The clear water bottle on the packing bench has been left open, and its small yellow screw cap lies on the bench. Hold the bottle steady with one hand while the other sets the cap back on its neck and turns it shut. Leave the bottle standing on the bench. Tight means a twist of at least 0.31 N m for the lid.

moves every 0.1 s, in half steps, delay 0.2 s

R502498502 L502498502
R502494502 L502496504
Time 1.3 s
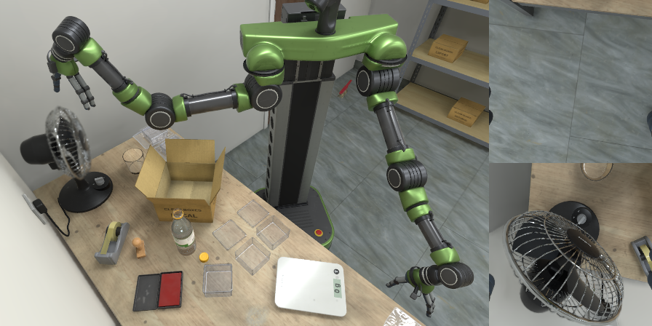C546 R356647467486599496587510452126t500425646i512574647m488574647e423666472 L648792356500599486428510568126t500575645i512426647m488426647e642709433

R502488502e500490498 L502488504e500486498
R504476502e500478498 L500476504e500476498
R504462504e500466498 L500462502e500458498
R504450504e500452498 L500450502e500452500
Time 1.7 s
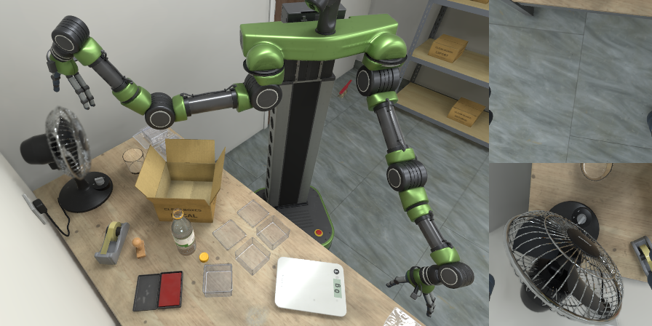C546 R356645467486599496587510453126t500425646i512574647m488574647e423665472 L648790356500599486428510568126t500575645i512426647m488426647e642708433

R502438504e500440498 L502438504e498454504
R502432502e500436498 L502434504e498452504
R502436502e500438498 L502436504e500448502
R502440502e500444498 L502440502e500442500
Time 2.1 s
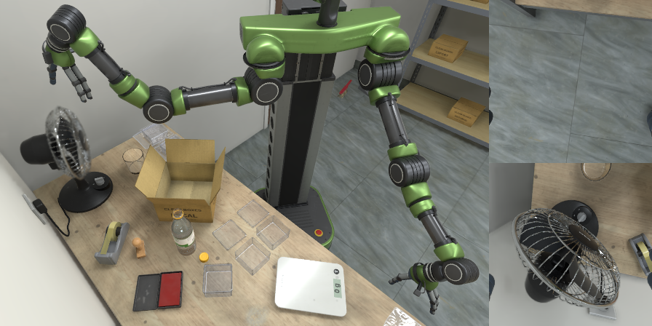C546 R356636467486599496587510453126t500425646i512574647m488574647e423656472 L648782356500599486428510568126t500575645i512426647m488426647e642701434

R502444502e500446498 L500442502e500442498
R502446502e500448498 L500446502e500442498
R502448504e500450498 L500446504e500444498
R504444504e500448498 L502446504e500442498
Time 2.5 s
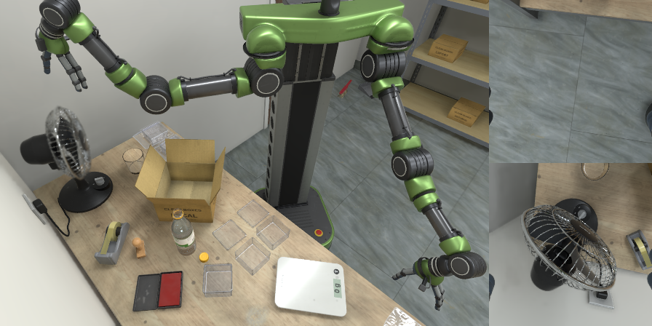C546 R356627467486599496587510453126t500425646i512574647m488574647e423647472 L648772356500599486428510568126t500575645i512426647m488426647e642693434

R504442504e500444498 L502442504e500444500
R504442504e500444498 L502442504e500442498
R502442502e500444498 L502442502e500440498
R502444502e500446498 L502444502e500440496
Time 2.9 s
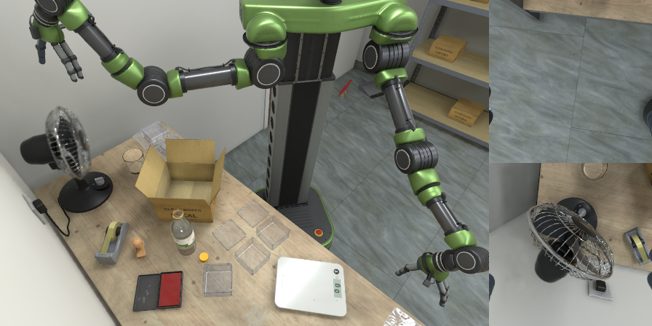C546 R356618467486599496587510453126t500425646i512574647m488574647e423638472 L648764356500599486428510568126t500575645i512426647m488426647e642685434

R502446502e500448498 L502448502e500440496
R504446502e500448498 L502446504e500442498
R504442504e500446498 L500444504e500442498
R504444504e500446498 L500442504e500440498
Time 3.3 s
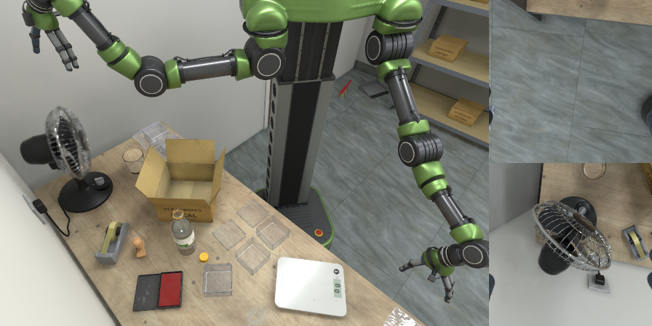C546 R356611467486599496587510453126t500425646i512574647m488574647e423631472 L648756356500599486428510568126t500575645i512426647m488426647e642678434

R502444504e500446498 L500444504e500438496
R502444502e500446498 L502444502e500438496
R502444502e500446498 L502446502e500442496
R502446502e500448498 L502448502e500444498
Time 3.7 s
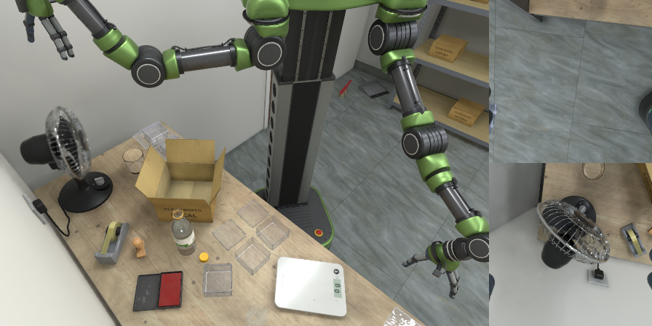C546 R356601467486599496587510453126t500425646i512574647m488574647e423621472 L647746356500599486428510568126t500575645i512426647m488426647e642667434

R504452502e500454498 L502452504e500442496
R504460504e502462498 L502460504e501434490
R504472504 L502472504e501446492
hold
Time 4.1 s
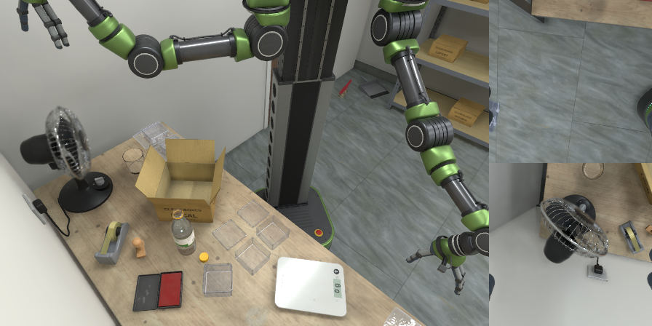C546 R356593467486599496587510453126t500425646i512574647m488574647e423613472 L648739356500599486428510568126t500575645i512426647m488426647e642658434

hold
hold
hold
R513508491500498504500t500506500i500494500m500494500 L486494502496512500500t500493500i500507500m500507500
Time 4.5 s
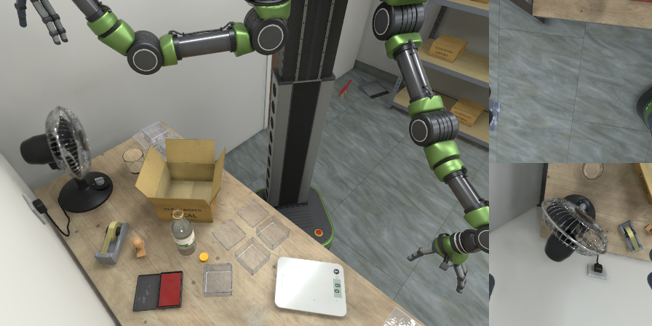C546 R356592467486599496587510453126t500425646i512574647m488574647e423611472 L648737356500599486428510568126t500575645i512426647m488426647e642654433

R527524479499496508500t500512500i500488500m500488500 L468490502492526497500t500491501i500504501m500504501
R543546461499494512500t500511500i500489500m500489500 L441488501484544496500t500484504i500512503m500512503
R557564446498492514500t500511499i500490499m500490499 L424488499479556494500t500496500i500504500m500504500
R568578437498490514500t500511499i500490499m500490499 L409488500475566491500i500502499m500502499
R578584432498490514500t500511500i500489500m500489500 L401488501471572491500t500502497i500500498m500500498
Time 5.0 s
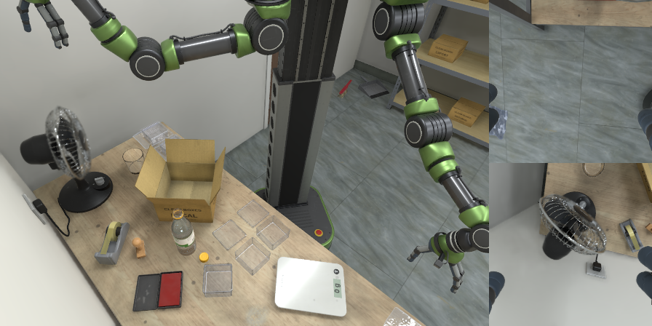C546 R360596463482598495588514454108t500437646i512561647m488561647e426622468 L642736356499598481439515578111t500563648i512435648m488435648e637662437

R582586431498490514500t500512500i500488500m500488500 L397484504469574488500t500499500i500500499m500500499
R584584431499490512500t500513500i500487500m500487500 L396480508469574488500t500482502i500514502m500514502
R586584431497490510500t500512500i500488500m500488500 L394476512469574486500t500500499i500501500m500501500
R586582431497490506500t500502500i500499500m500499500 L394472514470574484500t500493500i500506501m500506501
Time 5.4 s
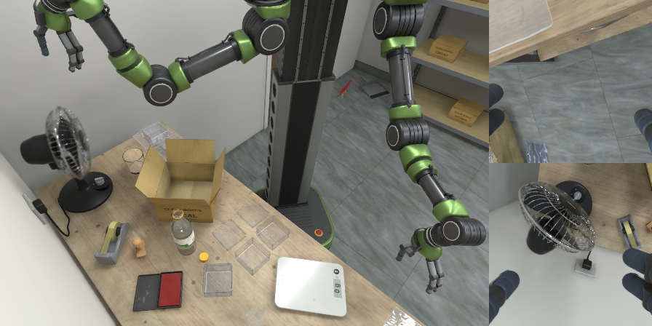C546 R371610451474596493589521459079t500451646i512548647m488548647e435641461 L626734355494594467475531592109t500563646i512436647m488436647e627672445

R587584429498488504500t500510499i500492500m500492500 L393472518470574484500t500509498i500495498m500495498
R585582429498488502500t500503500i500496500m500496500 L395470520468574482500i500496499m500496499
R585582427500488498500t500504500i500495500m500495500 L395470520466572482500
R585580429500490496500t500509499i500493499m500493499 L395468520466572480500
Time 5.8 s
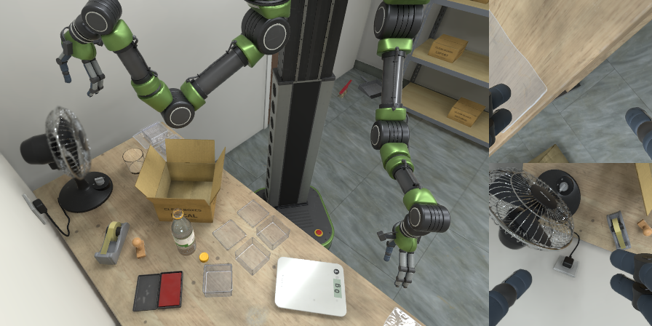C546 R385624440470595490590525464060t500462645i512539647m488539647e447656455 L608730357486588455516547587102t500559646i512440647m488440647e619679454

R585580427502490496500t500522495i500484497m500484497 L395470520464570480500
R585582427503490494500t500499500i500500501m500500501 L395470518462568480500
R585582425503490492500i500505501m500505501 L395472518460568479500
R585580427505490491500 L397472516458566479500
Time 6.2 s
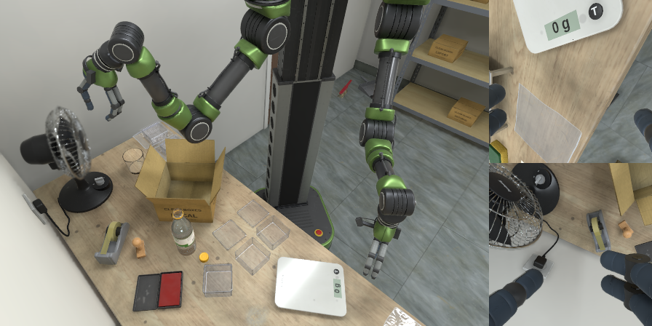C546 R396636429472595489592524469041t500472644i512530646m488530646e457665451 L593726359477582447548557567109t500564645i512438647m488438647e614683460

R583580425507490489500t500495501 L398476514456566477500
R583578425508488487500 L398476512454564477500
R583580425510488485500 L396478510453564474500
R583580425510490483500 L396480510453562474500
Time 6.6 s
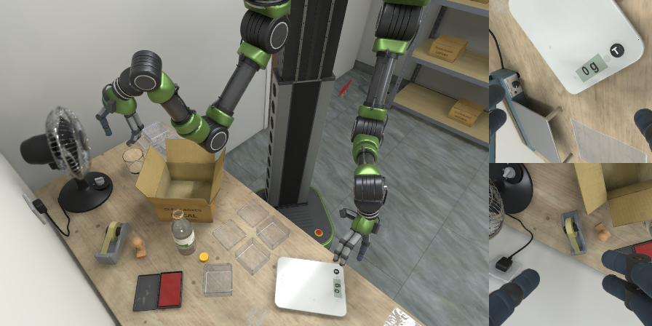C546 R411651415477597491595520476053t500464645i512535647m488535647e472675448 L574721361464572440576560525109t500564645i512438647m488438647e609688471

R585582427512490483500 L397482506451560474500
R585584429510488483500 L399486504451560474500
R584584433510488485500 L400490499451560474500
R584586437508488485500 L400494497451558474500
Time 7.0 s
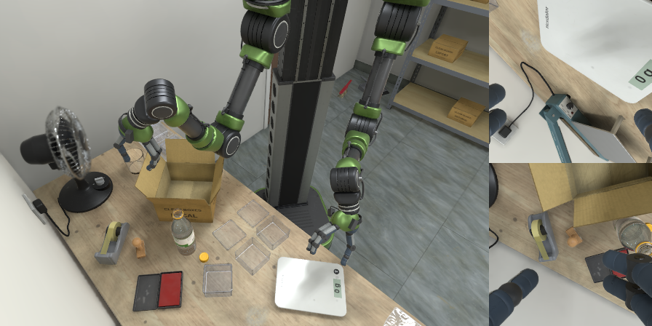C546 R425664403486599496598513482054t500464646i512535647m488535647e482679446 L557718362452562438586548482109t500564645i512438647m488438647e606690477

R581584441508486487500 L404496493451556474500
R576582448505486489500 L410498492452554476500
R567572457501486490500 L423500491456548479500
R558562466499490492500 L437502491464540482500
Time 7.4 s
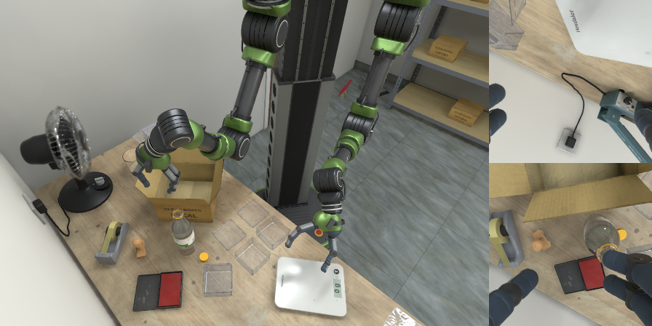C546 R438678393494600500599506490054t500464646i512535647m488535647e490682447 L540717360441553440579525445109t500564645i512438647m488438647e604690478

R545550475499492494500 L451502492471532487500
R536538482499492494500 L462502494477524489500
R521522490 L478502497487516494500
R513510495 L490500499492508497500
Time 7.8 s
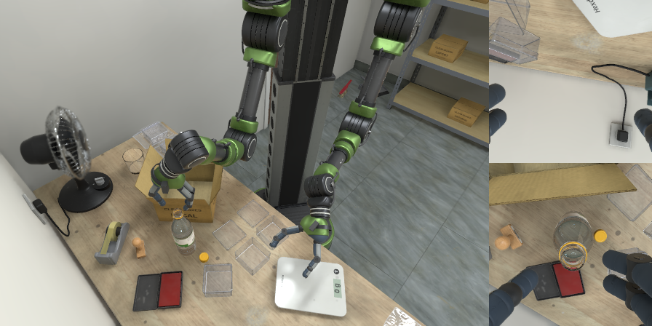C546 R447689387499600501600501496054t500464646i512535647m488535647e494684449 L529717358433548444566505425109t500564645i512438647m488438647e602689476

hold
hold
hold
L502498502
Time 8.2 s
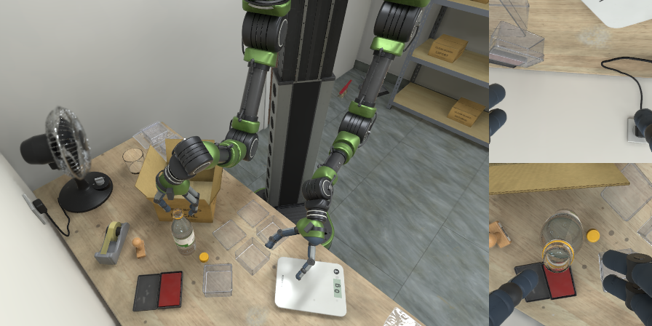C546 R449691385500600500600500498054t500464646i512535647m488535647e495685450 L527718358431547445562500422109t500564645i512438647m488438647e601689476

hold
R502496504
R503494506
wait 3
R502498502
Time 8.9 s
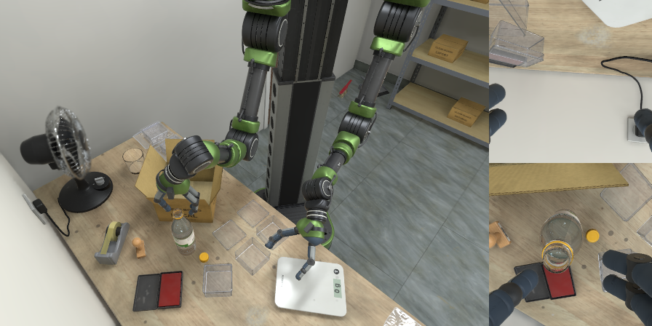C546 R449690386500600500600500498054t500464646i512535647m488535647e495685450 L527718358431547445562500422109t500564645i512438647m488438647e601689476

hold
R500498502t500504500i500496500m500496500
R489502505t500505500i500495500m500495500
R479510510t500505500i500495500m500495500
R475520511t500505500i500495500m500495500
R479530510t500505500i500495500m500495500
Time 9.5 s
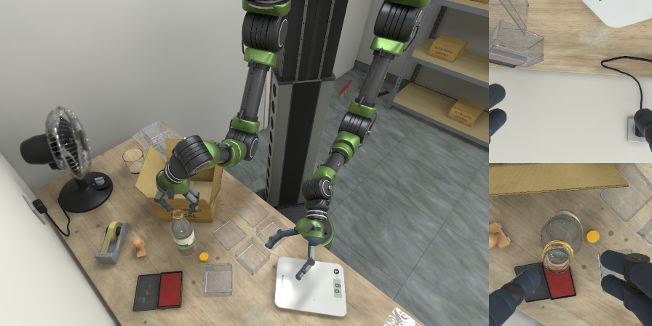C546 R448691386500600500600500498047t500467646i512532647m488532647e495685450 L527718358431547445562500422109t500564645i512438647m488438647e601689476

R487530507t500505500i500495500m500495500
R496528504t500505500i500495500m500495500
Rt500505500i500495500m500495500
R502508502t500505500i500495500m500495500
